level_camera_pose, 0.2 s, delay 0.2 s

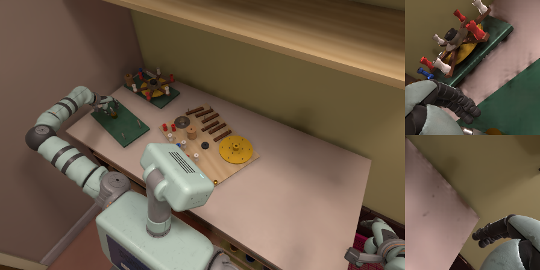R 359 587 127, 0 100 0, 53 0 84, 81, tips 13 -10 103, 18 89 104, 3 90 105. L -495 849 832, 0 100 1, -52 1 -85, 42, tips 13 -12 104, 20 -66 105, 6 -67 105. Base. Camera 919, -2 79 61, 100 3 0
R590647282500600500553500584081t500500500i500500500m500500500 L376712458500600501448501415042t500500500i500500500m500500500 B500500500

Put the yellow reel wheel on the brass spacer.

R590647282499600500553500584081 L393703452499600501449500414042i500499500
